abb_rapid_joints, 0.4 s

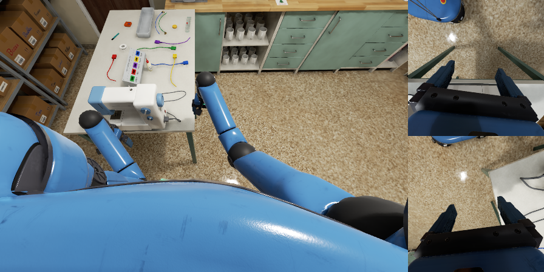R joints -32 32 74 0 -105 32, 539 68 935, 0 0 -100, 0 100 0, 94. L joints 45 0 113 0 -113 -45, 324 461 904, 0 0 -100, 0 100 0, 94. Torso joints 735. Camera 90 9 1638, 41 6 -91, 14 -99 0
T_ROB_R: MoveAbsJ [-31.7,31.8,73.6,0.0,-105.3,31.7], vmax, fine, tool0;
T_ROB_R: g_MoveTo 94.0;
T_ROB_L: MoveAbsJ [45.2,0.4,112.9,-0.1,-113.2,-45.3], vmax, fine, tool0;
T_ROB_L: g_MoveTo 94.0;
Set_torso [734.7];

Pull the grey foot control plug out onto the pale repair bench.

T_ROB_R: MoveAbsJ [-31.8,32.1,75.3,0.0,-107.3,31.7], vmax, fine, tool0;
T_ROB_L: MoveAbsJ [45.2,1.0,114.5,-0.1,-115.4,-45.3], vmax, fine, tool0;
Set_torso [692.2];
